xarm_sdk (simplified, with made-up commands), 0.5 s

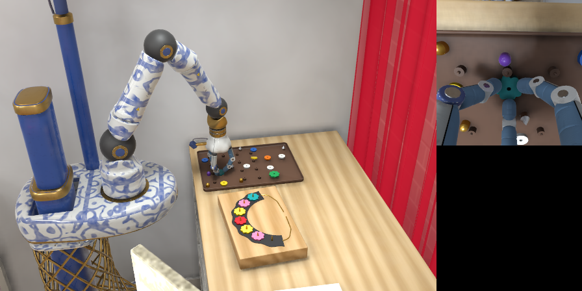R 390 134 862, 0 0 -100, 47 88 1, 23, tips 0 -19 146, 17 10 147, -17 10 147. Base. Camera 245 -1366 1871, 8 85 -52, 99 -12 -4
arm.set_servo_cartesian([389.6, 133.9, 862.2, 179.7, 0.0, 151.7])
arm.set_gripper_position(137)
arm.move_thumb(0.0, -19.4, 146.3)
arm.move_index(16.7, 9.9, 146.5)
arm.move_middle(-16.9, 9.7, 146.5)
base.move(0.0, 0.0, 0.0)

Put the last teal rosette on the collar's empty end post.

arm.set_gripper_position(39)
arm.move_thumb(0.0, -11.5, 142.9)
arm.move_index(5.8, 3.7, 141.0)
arm.move_middle(-5.7, 3.2, 141.1)
